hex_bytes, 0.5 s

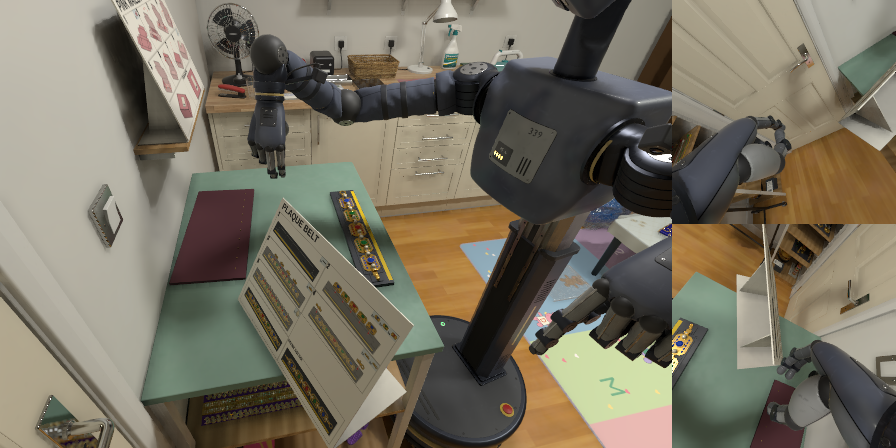R -116 386 705, 0 95 31, -3 31 -95, 40, tips 15 19 125, 24 74 126, 6 75 125, -10 41 66, -21 39 60. L 275 305 206, 0 100 0, 93 0 37, 0, tips 33 -78 94, 28 -110 121, 5 -40 64, -10 -38 59, -22 -37 55. Base. Camera 718, 2 62 78, 100 -3 0

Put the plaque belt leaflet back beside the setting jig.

9AAA2271192056D20C946800800800800800800800800800800800800800800800800800800800800800FFF800800800800800800800800800800800800800800800800800800
